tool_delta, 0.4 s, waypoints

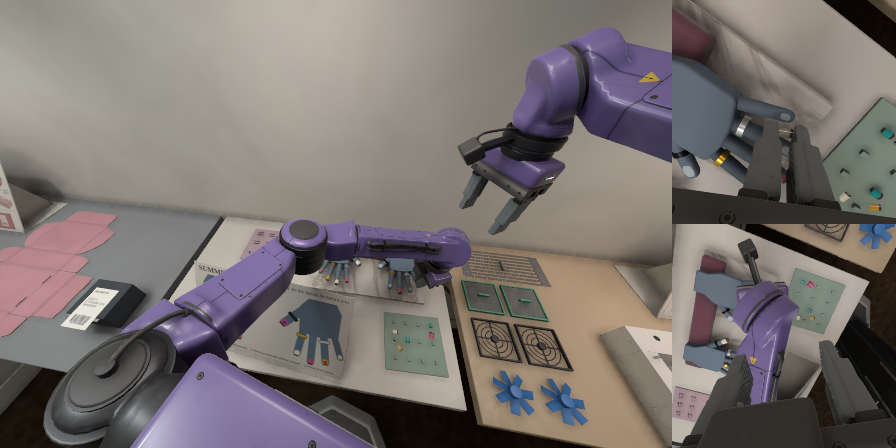R 266 282 293, 0 100 -1, 37 -1 -93, 60. L 255 616 343, -4 99 13, 25 14 -96, 12. Base. Camera 705, 0 73 69, 100 0 0

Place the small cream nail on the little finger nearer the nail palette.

R500500500 L502499504501501505497 B500500500
